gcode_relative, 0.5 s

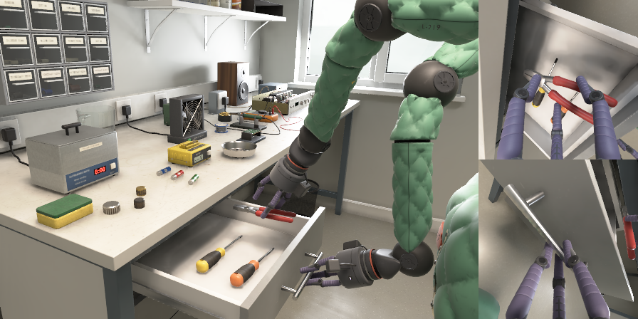R 435 50 23, 86 -1 -50, 50 0 86, 19. L 597 -52 127, 49 -2 -87, -56 -77 -30, 64. Camera 229 801 559, 45 -84 -31, -88 -48 2

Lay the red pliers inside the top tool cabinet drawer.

T1 G91 G1 X0.0 Y0.0 Z0.0 A0.0 B0.0 C0.0 S0.0
T2 G91 G1 X25.7 Y-32.4 Z-71.8 A-2.4 B-1.0 C-6.5 S54.6
